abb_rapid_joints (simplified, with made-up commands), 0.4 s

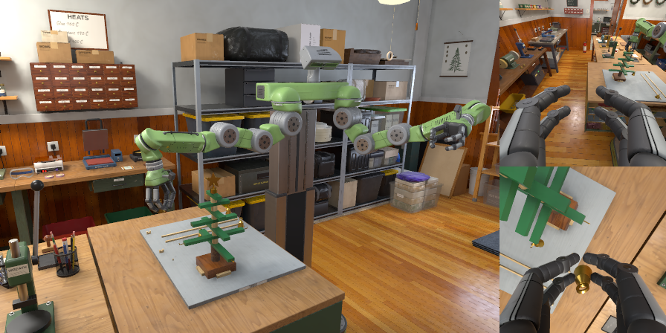R joints 87 67 25 6 54 -130 23, 136 -800 279, 10 11 -99, 47 -88 -5, 4, tips 18 -12 144, 18 8 143, -18 19 147, -18 -20 147. L joints 14 45 56 19 133 -145 82, 631 98 517, 3 -92 -39, -100 -3 0, 38, tips 18 27 147, 18 -27 147, -18 -27 147, -18 27 147. Torso joints 823. Base. Camera 1329 -1142 749, -83 50 -25, 52 86 0
T_ROB_R: MoveAbsJ [87.4,67.2,24.6,5.7,53.6,-130.4,23.3], v10, fine, tool0;
T_ROB_R: g_MoveTo 3.9;
T_ROB_R: Set_thumb [18.1,-11.6,143.7];
T_ROB_R: Set_index [18.4,8.4,142.7];
T_ROB_R: Set_middle [-18.4,19.5,146.6];
T_ROB_R: Set_ring [-18.4,-19.5,146.5];
T_ROB_L: MoveAbsJ [13.8,44.6,56.0,19.4,132.8,-145.1,82.5], v10, fine, tool0;
T_ROB_L: g_MoveTo 37.6;
T_ROB_L: Set_thumb [18.4,26.9,146.6];
T_ROB_L: Set_index [18.4,-26.7,146.7];
T_ROB_L: Set_middle [-18.4,-27.1,146.5];
T_ROB_L: Set_ring [-18.4,27.1,146.6];
Set_torso [822.7];
Set_base [0.0,0.0,0.0];

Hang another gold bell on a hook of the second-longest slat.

T_ROB_R: MoveAbsJ [88.1,65.0,29.6,0.8,52.0,-119.9,46.5], v60, fine, tool0;
T_ROB_R: g_MoveTo 4.1;
T_ROB_R: Set_thumb [18.1,-11.4,143.6];
T_ROB_R: Set_index [18.4,8.1,142.6];
T_ROB_R: Set_middle [-18.4,6.5,141.9];
T_ROB_R: Set_ring [-18.4,-7.0,142.3];
T_ROB_L: MoveAbsJ [13.8,44.7,55.9,19.4,132.6,-145.0,82.4], v10, fine, tool0;
T_ROB_L: g_MoveTo 37.7;
T_ROB_L: Set_thumb [18.4,26.4,146.7];
T_ROB_L: Set_index [18.4,-26.8,146.6];
T_ROB_L: Set_middle [-18.4,-27.2,146.5];
T_ROB_L: Set_ring [-18.4,26.5,146.6];
